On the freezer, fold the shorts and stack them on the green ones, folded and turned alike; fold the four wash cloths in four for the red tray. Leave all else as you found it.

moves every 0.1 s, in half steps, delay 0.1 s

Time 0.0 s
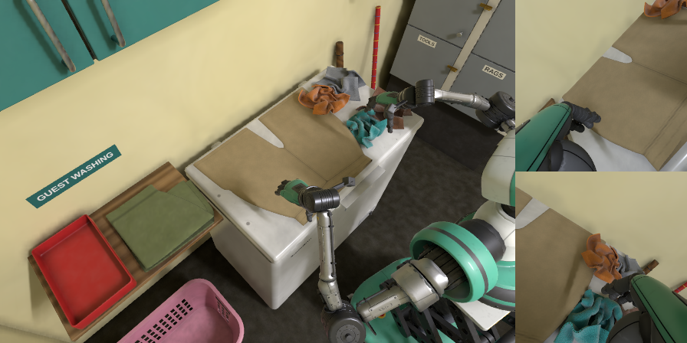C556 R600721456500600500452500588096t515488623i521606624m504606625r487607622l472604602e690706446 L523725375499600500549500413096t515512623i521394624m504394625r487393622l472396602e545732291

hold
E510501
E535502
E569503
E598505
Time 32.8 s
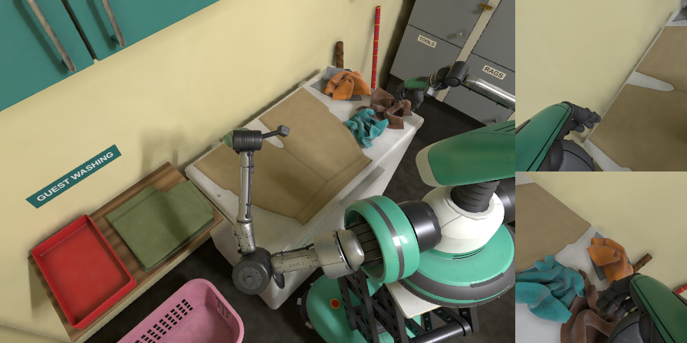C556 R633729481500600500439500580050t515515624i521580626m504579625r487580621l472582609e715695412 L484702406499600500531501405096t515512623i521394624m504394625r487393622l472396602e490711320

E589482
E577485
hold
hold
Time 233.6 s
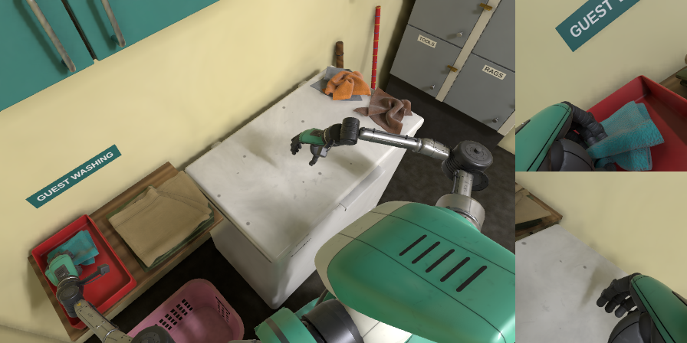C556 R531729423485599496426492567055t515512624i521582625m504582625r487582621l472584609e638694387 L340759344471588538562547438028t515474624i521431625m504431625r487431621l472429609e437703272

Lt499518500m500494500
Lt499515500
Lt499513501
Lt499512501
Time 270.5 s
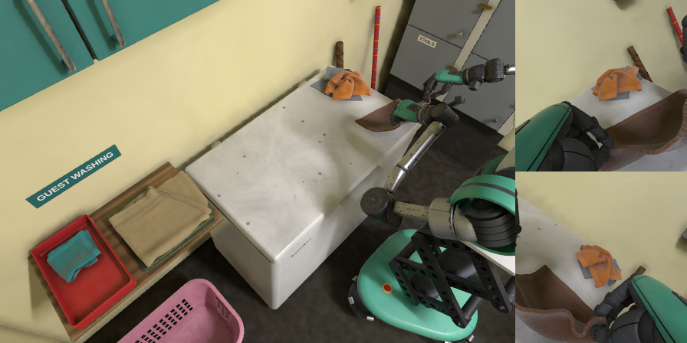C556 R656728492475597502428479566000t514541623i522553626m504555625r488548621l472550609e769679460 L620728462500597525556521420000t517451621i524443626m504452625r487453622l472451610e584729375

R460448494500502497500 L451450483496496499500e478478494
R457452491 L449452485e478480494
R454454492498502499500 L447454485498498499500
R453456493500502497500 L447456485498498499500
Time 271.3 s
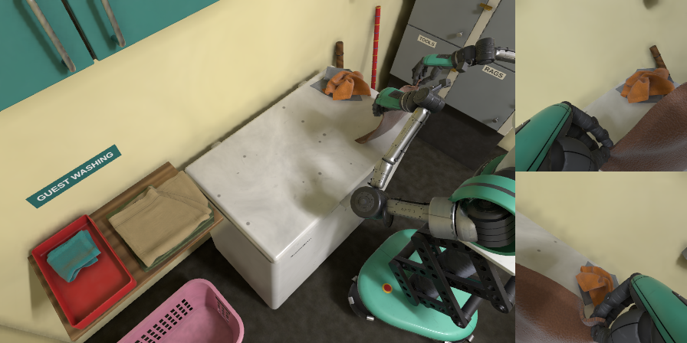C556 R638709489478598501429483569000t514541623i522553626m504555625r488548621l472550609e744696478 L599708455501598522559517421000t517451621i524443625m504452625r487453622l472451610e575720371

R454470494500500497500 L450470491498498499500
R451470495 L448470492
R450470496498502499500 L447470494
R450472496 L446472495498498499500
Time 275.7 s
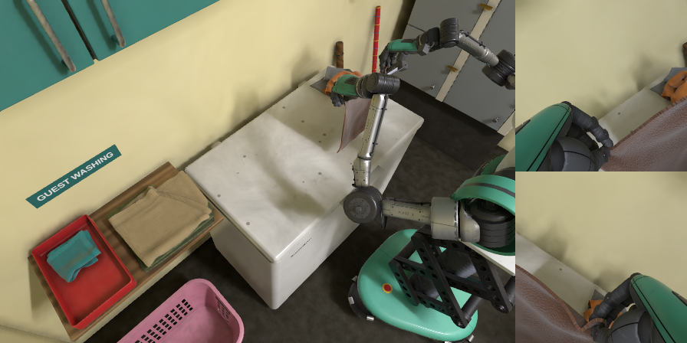C556 R605693486480598500430486570000t514541623i522553626m504555625r488548621l472550609e703694484 L564693451503598519560514421000t517451621i524443626m504452625r487453622l472451610e568711366

hold
hold
B501501500
B505508500
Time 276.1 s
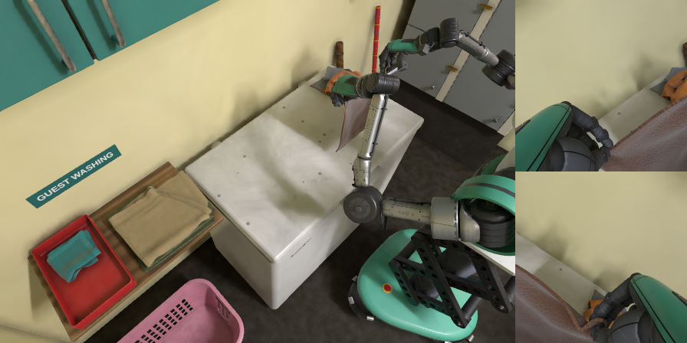C556 R605693486480598500430486570000t514541623i522553626m504555625r488548621l472550609e703694484 L564693451503598519560514421000t517451621i524443626m504452625r487453622l472451610e567711366

B511521499
B519534499
R484502494500500497500 B524544499
B527550500
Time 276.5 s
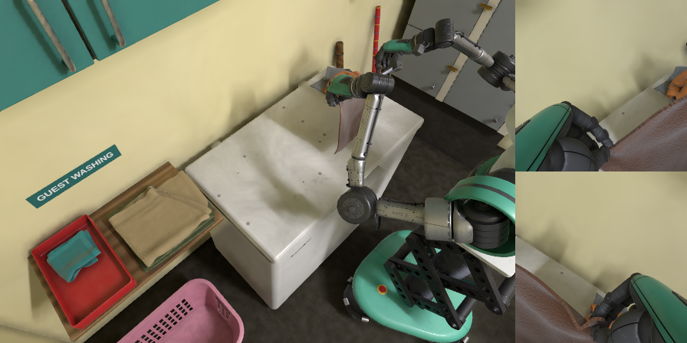C556 R595693484480598500430486570000t514541623i522553626m504555625r488548621l472550609e689694481 L555692449502598519560514421000t517451621i524443626m504452625r487453622l472451610e553711363

B528550499
B526545499
R507498504 B520536499
B513524499
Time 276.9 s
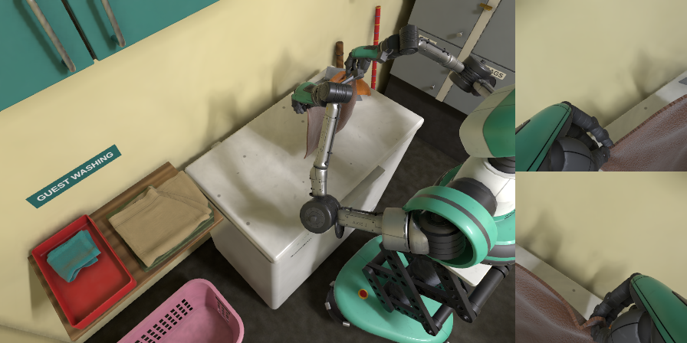C556 R570693479481598499430487570000t514541623i522553626m504555625r488548621l472550609e667694476 L529693444503598519560513421000t517451621i524443626m504451625r487453622l472451610e531711358

B506511500
hold
hold
hold
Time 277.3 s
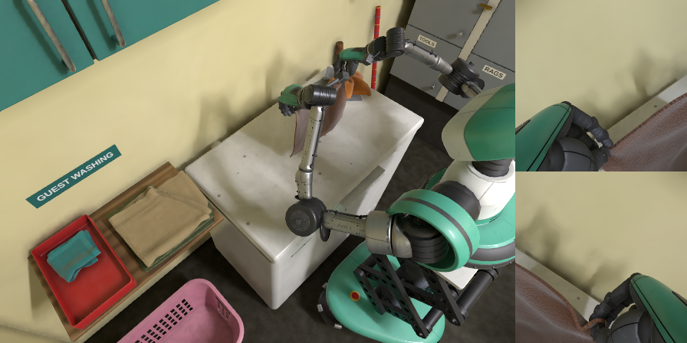C556 R566693478481598499430487570000t514541623i522553626m504555625r488548621l472550609e664693475 L525693443503598519560514421000t517451621i524443626m504451625r487453622l472451610e528711358

hold
L494502498
hold
Lm502514492
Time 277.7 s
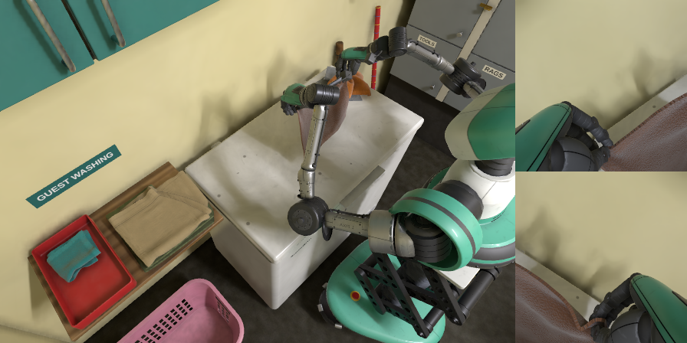C556 R566693478481598499430487570000t514541623i522553626m504555625r488548621l472550609e664694475 L525693443503598519560514421000t517451621i524443626m504451626r487453622l472451610e528711358

hold
hold
hold
hold
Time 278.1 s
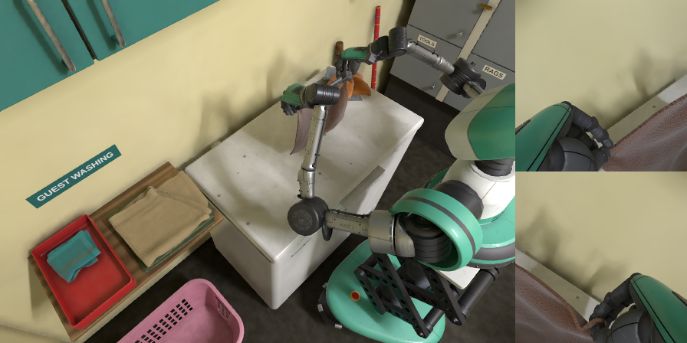C556 R566693478481598499430487570000t514541623i522553626m504555625r488548621l472550609e664694475 L526692443503598519560514421000t517451621i524443626m503451625r487453622l472451610e528711358

hold
hold
hold
hold
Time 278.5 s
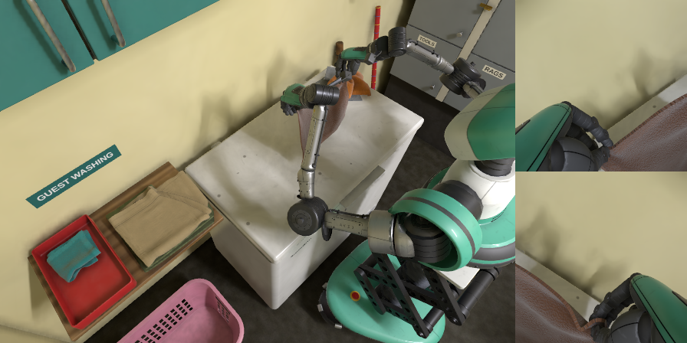C556 R566693478481598499430487570000t514541623i522553626m504555625r488548621l472550609e664694475 L526693443503598519560514421000t517451621i524443626m503451625r487453622l472451610e528711358

hold
hold
hold
hold
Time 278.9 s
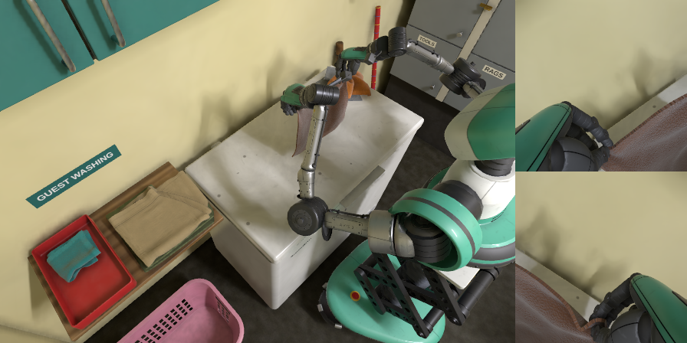C556 R566693478481598499430487570000t514541623i522553626m504555625r488548621l472550609e664694475 L525693443503598519560514421000t517451621i524443626m503451626r487453622l472451610e528711358

hold
hold
hold
hold
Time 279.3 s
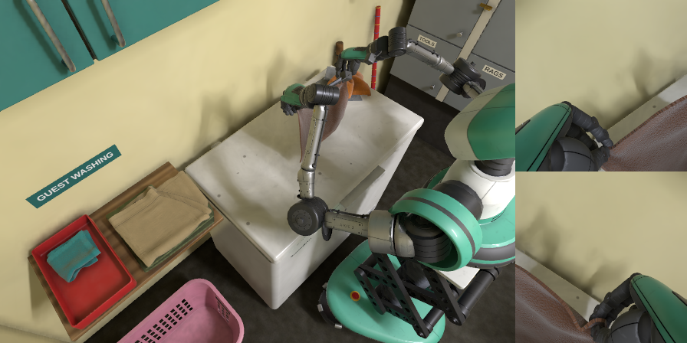C556 R566693478481598499430487570000t514541623i522553626m504555625r488548621l472550609e664694475 L526693443503598519560514421000t517451621i524443626m503451626r487453622l472451610e528711358

hold
hold
hold
hold
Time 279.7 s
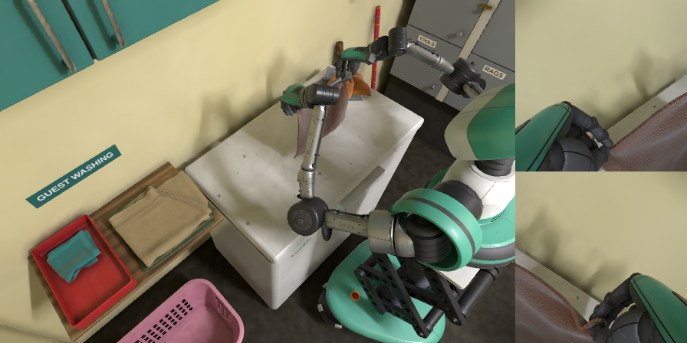C556 R566693478481598499430487570000t514541623i522553626m504555625r488548621l472550609e664694475 L526693443503598519560514421000t517451621i524443626m503451626r487453622l472451610e528711358

hold
hold
hold
hold
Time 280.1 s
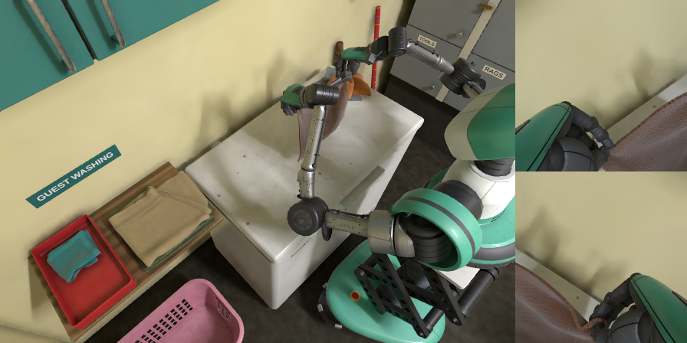C556 R566693478481598499430487570000t514541623i522553626m504555625r488548621l472550609e664694475 L526693443503598519560514421000t516450621i524443626m503451626r487453622l472451610e528711358

hold
hold
hold
hold
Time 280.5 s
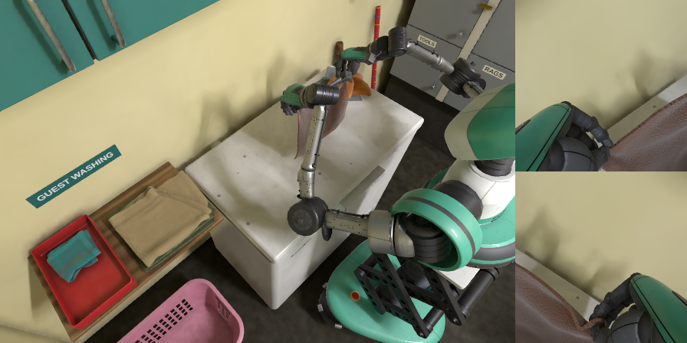C556 R566693478481598499430487570000t514541623i522553626m504555625r488548621l472550609e664694475 L526693443503598519560514421000t517450621i524443626m503451626r487453622l472451610e528711358

hold
hold
hold
R486500517 L484500515
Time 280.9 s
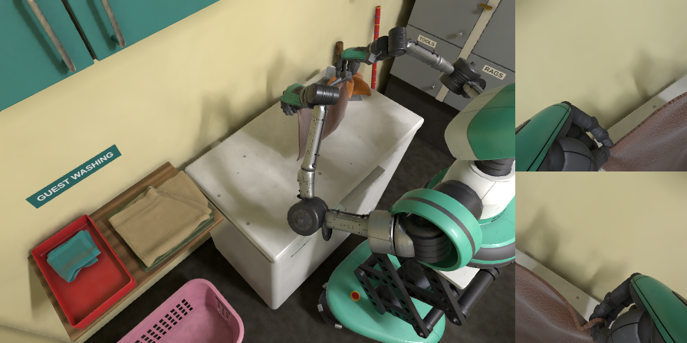C556 R566693478481598499430487570000t514541623i522553626m504555625r488548621l472550609e664694475 L526693443503598519560514421000t517450621i524443626m503451626r487453622l472451610e528711358

R470500535 L467500532
R463502542 L460502540
R464504538t504523490i498485493m500494497 L463504537
R470504532t505527487i498483492m500492496 L468504531
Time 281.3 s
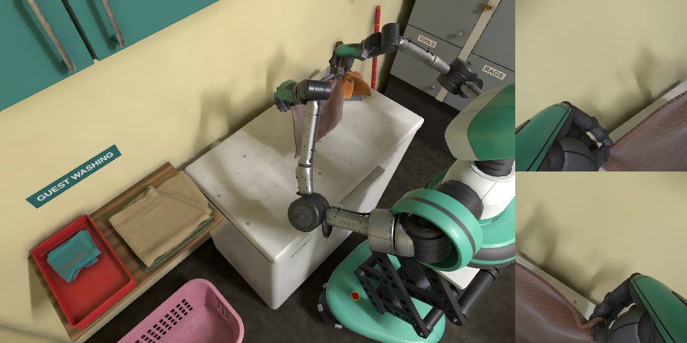C556 R560693485481598499430487570000t514541623i522553626m504555625r488548621l472550609e659693474 L519693450503598519560513421000t517450620i524443626m503451626r487453622l472451610e529708361

R475504529t505530485i497481491m500491496 L472504526
R478504526t505529485 L476504524
R480506523t505522491i500485494m501494498 L479506521
R484506518t504518493i498487495m501495498 L483508517
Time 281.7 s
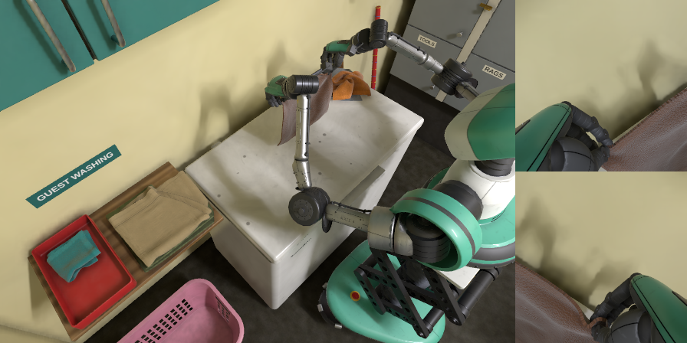C556 R554694492481598499430487570000t514542623i522553626m503555625r488548621l472550609e655692473 L513694456503598519560513421000t517450620i524443626m503451626r487453622l472451610e529707364

R488506514 L484508512
R492508509 L491508508
R496508505l500499500 L496508505
R499512502r500499500 L500512500
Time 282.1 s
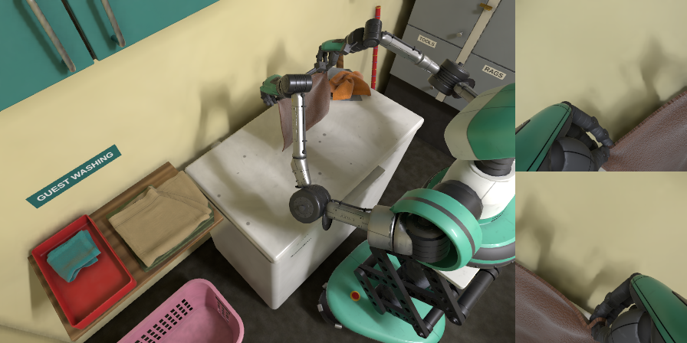C556 R552696494481598499430487570000t513542623i521554626m504556625r488548621l472550609e653693473 L510696458503598519560513421000t517450620i524443626m503451626r487453622l472451609e530707365

R501516498 L501516498
R504522495 L502522494
R507524495 L505526491
R508528494 L508526491
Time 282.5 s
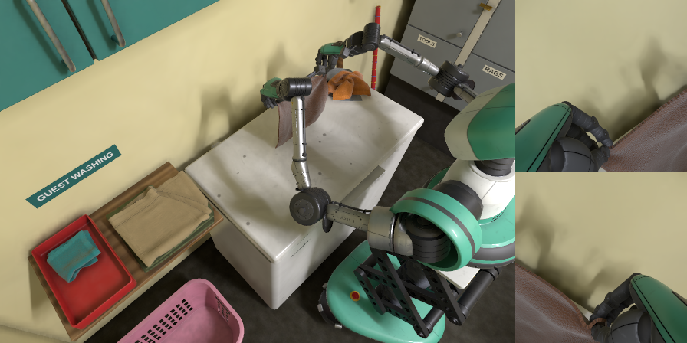C556 R552700494481598499430487570000t513542623i521554626m504556625r488547621l472549609e655695473 L511700458503598519560514421000t517450620i524443626m503451626r487453622l472451610e530710362

R509528489 L508528491
R512530486 L511530488
R514530483e523512504 L516530482498500499500
R520532477498500499500 L520530475497500497500
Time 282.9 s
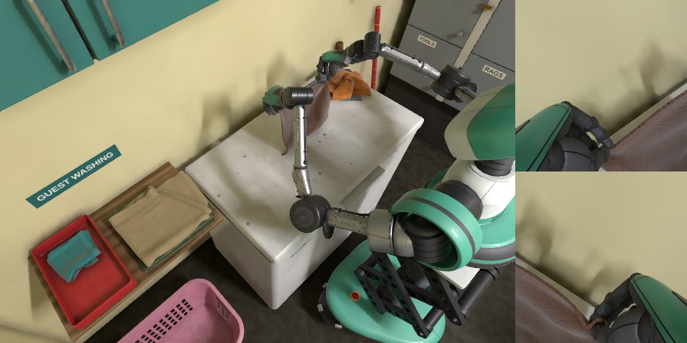C556 R554707492481598500430486570000t513542623i521554626m504556625r488547621l472549609e659699473 L513707456503598519560514421000t517450620i524442626m503451626r487453622l472451610e530715359

R525532471497500497500 L523532470497500497500
R529532470495500496500 L528532468497502497500
R530532468 L529532467495502496500
R529532467497500497500 L529532467
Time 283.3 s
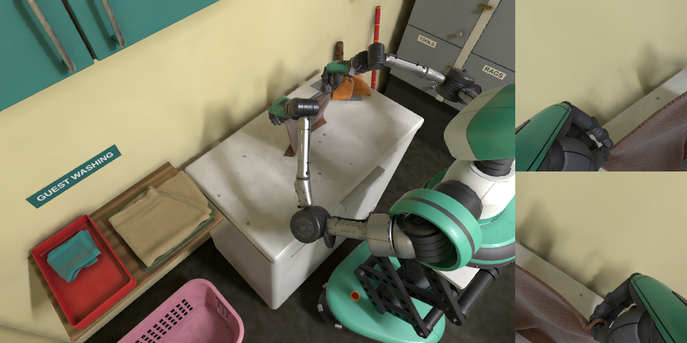C556 R560714486482598498430489570000t513542623i521554626m504556625r488547621l472549609e665703474 L518714449505598517559511420000t517450620i524442626m503451626r487453622l472451609e531721352

R528532468498498496500 L528532468497500497500
R526532470498498496500 L526532470497500497500
R524530473497500497500 L522530472497500497500
R524530473497500497500 L524530473e502512467
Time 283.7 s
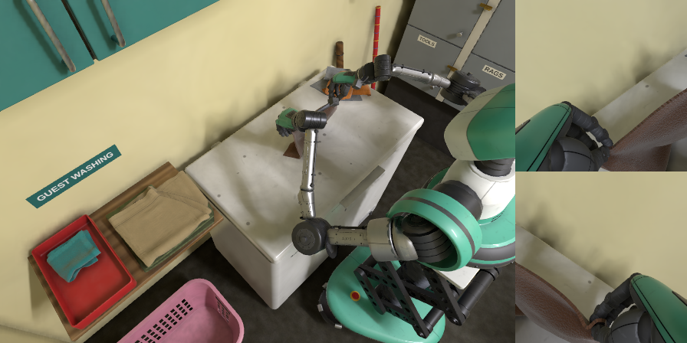C556 R565721479484599496429491570000t513542623i521554626m504556625r488547621l472549609e671706473 L524721443506599515560508420000t517450620i524442626m503451626r487453622l472451609e532726346

R524530473 L524530473497500497500
R522528474498500499500 L524528473
R522530474497500497500 L522528474498502499500
R522530474 L522528474498502499500
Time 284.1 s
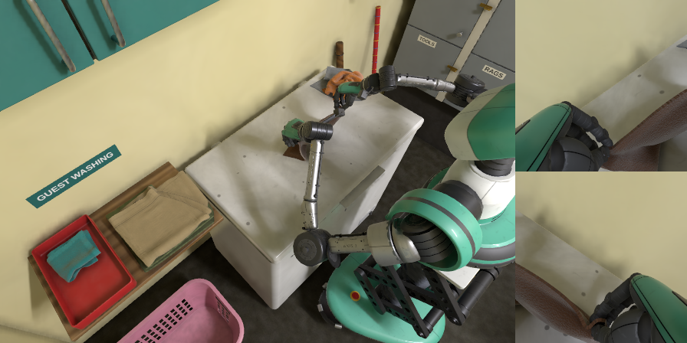C556 R570727474485599495429493570000t513542623i521554626m504556625r488547621l472549609e675708473 L528727438507599514560507420000t517450620i524442626m503451626r487453622l472451610e532728340

R524528476 L521530473
R522528474 L521528473498500499500
R521526476498500499500 L521526476498500499500
R513516485 L513516485
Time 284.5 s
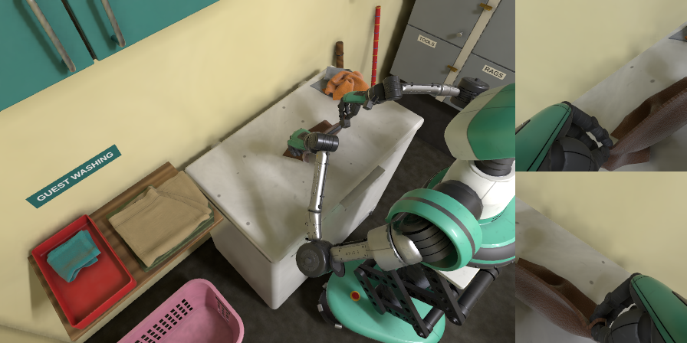C556 R575734467486599494429494570000t513542623i521554626m504556625r488547621l472549609e681711471 L534734431508599513559506420000t517450620i524442626m503451626r487453622l472451609e534732332

hold
hold
hold
hold
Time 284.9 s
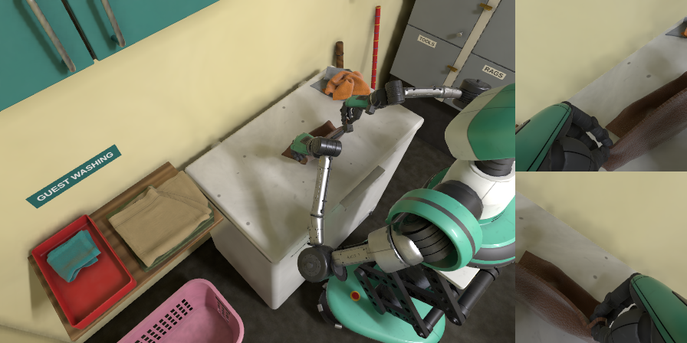C556 R576735466486599494429495570000t513542623i521554626m504556625r488547621l472549609e681711471 L535735430508599513559505420000t517450620i524442626m503451626r487453622l472451610e535732331

hold
hold
hold
hold
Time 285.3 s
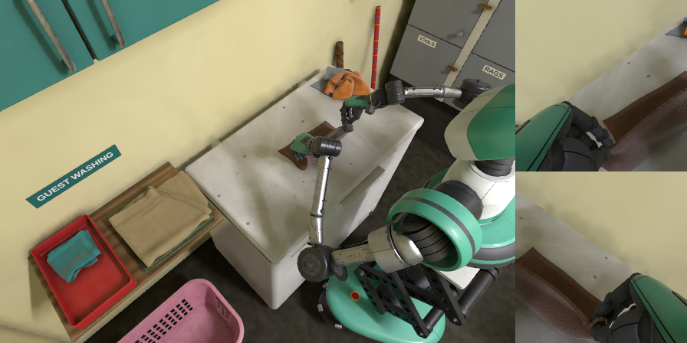C556 R576735466486599494429495570000t513542623i521554626m504556625r488547621l472549609e681711471 L535735430508599513559505420000t517450620i524442626m503451626r487453622l472451610e535732331

hold
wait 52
R495504509500498497500e497492503 L494502510498500499500
R490506518498498496500 L486504522497500497500
R487508524495498496500 L482508527494500498500
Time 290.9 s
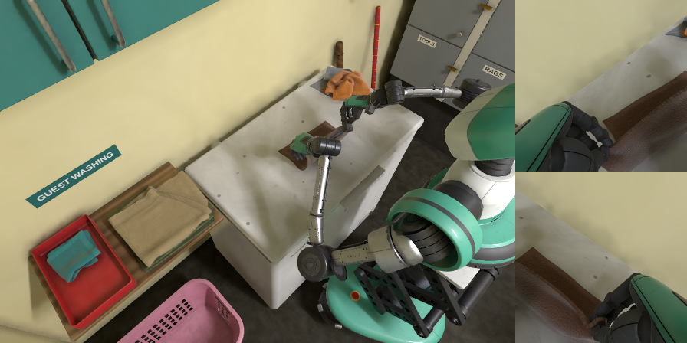C556 R575736467488599493428496570000t513542623i521554626m504556625r488547621l472549609e680710472 L534735432509599512559504420000t517450620i524442626m503451626r487453622l472451609e535732334

R486512525 L482510527494500498500
R487512524497500497500 L483510525497502497500
R487514524498500496500 L483512525498502499500
R487516524 L483516525498500499500
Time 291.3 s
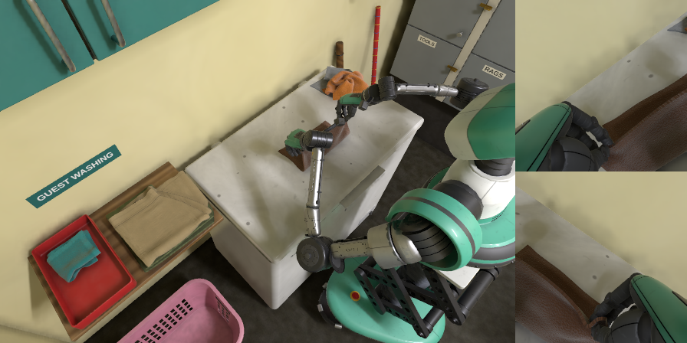C556 R573738473490599490428500569000t513542623i521554626m504556625r488547621l472549609e677711472 L530738437511599508558500419000t517450620i524442626m503451626r487453622l472451610e535731339

R486518522498500499500 L482518527498500499500
R486522522497500497500 L481520528498500499500
R487524524 L482524527498500499500
R486526522498498499500 L482526527498500499500
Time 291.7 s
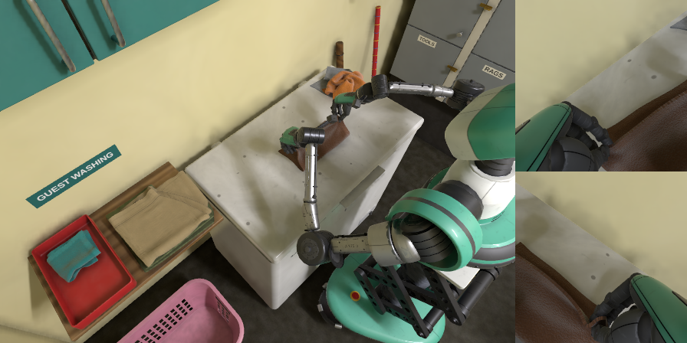C556 R570743478492599489428502569000t513542623i521554626m504556625r488547621l472549609e675712471 L526742443513599506558498419000t517450620i524442626m503451626r487453622l472451610e535731344

R486528522498498499500t504520491i499485494m501493497 L483526525498500499500
R487528521t505524489i498483493m501492497 L483528522
R487526521t504523489 L484528521
R487526518t504518492i498487494m500494497 L484526521
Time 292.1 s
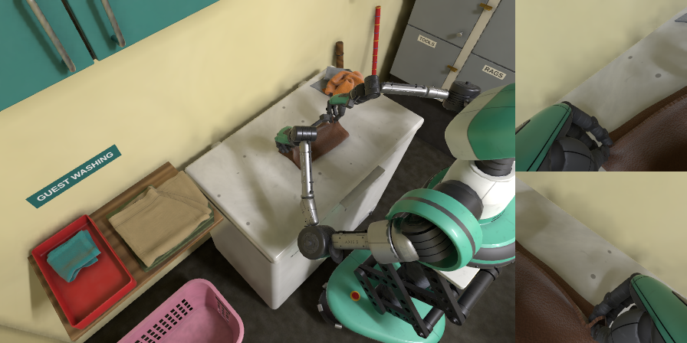C556 R567749482493599488427504568000t513542623i520554626m504555625r488547621l472549609e672714470 L523748449514599505558496419000t517450620i524442626m503451626r487453622l472451610e537731347

R490526518t506520491i502485494m500493497 L486526519
R491526516t507525489i502482493m500492496 L487526518
R491526516t506529486i499480491m501491495 L488526516
R490528515t504521491i496486494m501493497 L490526515
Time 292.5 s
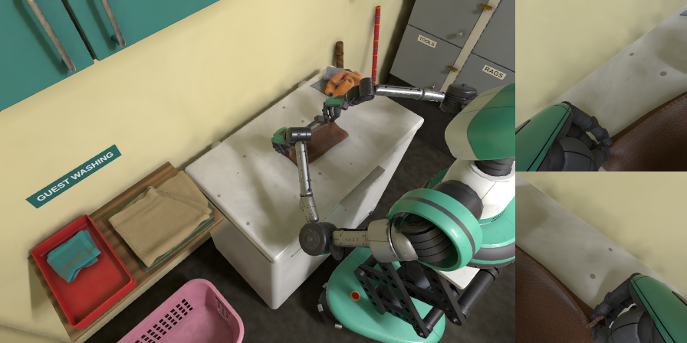C556 R564755486493599488427503568000t515543623i526551626m503555626r488547621l472549609e670716469 L520754453514599505558496419000t517450620i524441626m503451626r487453622l472451610e538732350

R491526513t502518492i494489495m501494497 L491526513
R496516507t504519492i496486494m501493497 L493516508
Rt504518492i497487494
Rt504517493i498487495
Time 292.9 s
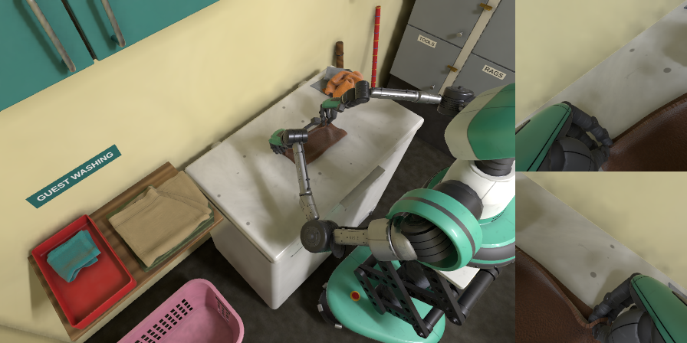C556 R563759488493599488427503568000t512544623i521553626m504556626r488547621l472549609e669717469 L518759455514599505558497419000t517450620i524441626m503451626r487453622l472451609e539732351

Rt505517493
hold
R500500500
hold
hold
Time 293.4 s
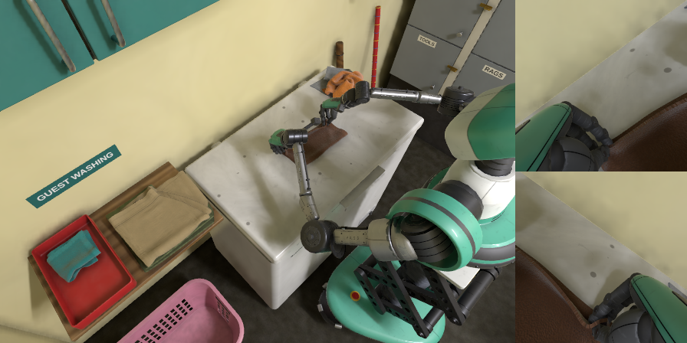C556 R563759488493599488427503569000t513543623i523553626m505556626r488547621l472549609e669717469 L518758455513599506558497419000t517450620i524441626m503451626r487453622l472451609e539732351

L500498500
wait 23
Rt504516493i497488495m500493497 Lt503473483i496524489m502513493r500499500l500499500
R500498500498502499500t504509497i498493497m500495498r500503500l500503500 Lt501485492i496517493m501507495r500496500l500497500
Rt503495500i499504499m500502499r500511501l499509500 L499498502t499507502i498503498m501493499r500489500l499491500
Rt503495501i499503499m500500499r500509500l500507500 Lt499512504i500503499r500492500l500493500
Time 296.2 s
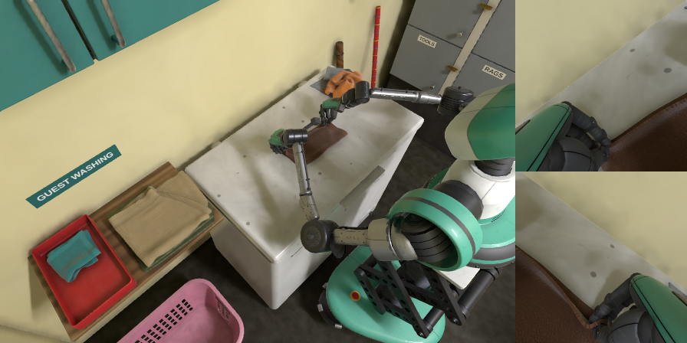C556 R563759488493599487428504569000t512543623i522553626m504557626r488549621l472551609e668717469 L518758455513599506558497419000t516449620i522441626m503451626r487451621l472449609e539732351

R499498502t503488501i499508499m500505499r500508500l500511500 Lt498521505i499498499m501487500r500492500l501492500
Rt502492502i499505500m500502500l501505500 L500498500499500502500i499503499m501493500l501495500
Rt500491500i500509500m500507500r500508500l500508500 Lt499515502i499495500m500491500r500492500l500493500
R500496500t500498500i500503500m500502500r500504500l500504500 L500496500t500503500i500498500m500498500r500496500
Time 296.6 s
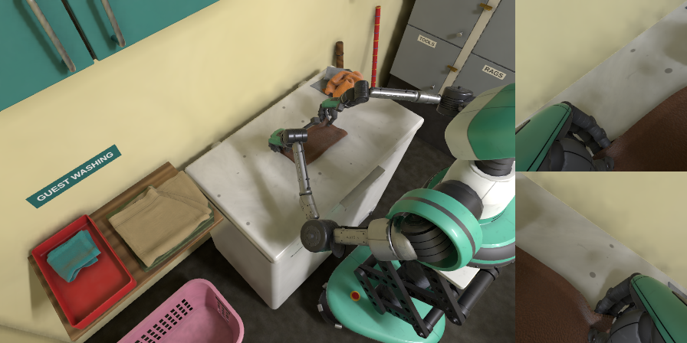C556 R562759489493599487428504569013t515532625i521561625m504560625r488559621l472562609e668717469 L518758456513599505558497419014t515468625i521441625m504439625r487441621l473440609e539732352

R499490502t500494500i500506500m500507500r500508500l500508500 L500492500500502500500t500504499i500493500m500495500r500492500l500492500
R499484504502502501500t500498500i500501500m500502500r500503500l500503500 L498484499500504500500t500499499i500498500m500499500r500497500l500496500
R498476506t500493500i500506500m500507500r500508500l500507500 L497476497499508502500t500505500i500493500m500494500r500493500l500492500
R499470507503500503500t500498500i500502500m500502500r500502500l500502500 L495472496500512503500t500502500i500497500m500498500r500498500l500497500
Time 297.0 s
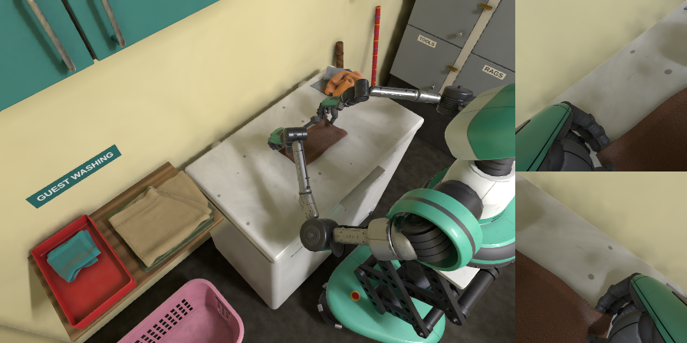C556 R562757489493599488428503570023t515528625i521566625m504566625r488566621l472568609e668716469 L517757455513599505557497418023t515472624i521435625m504434625r487434621l473433609e538731352

R500470506503500503500t500494500i500506500m500506500r500506500l500506500e503484508 L497474497502514501500t500506500i500493500m500494500r500494500l500494500
R503472505503500503500t500498500i500502500m500502500r500501500l500502500 L497480497502514501500t500502500i500498500m500499500r500498500l500499500
R505474504503500503500t500496500i500504500m500504500r500504500l500504500 L498486499500514503500t500504500i500496500m500496500r500496500l500496500
R506478502t500498500i500502500m500502500r500502500l500502500 L500492500502514504500i500498500
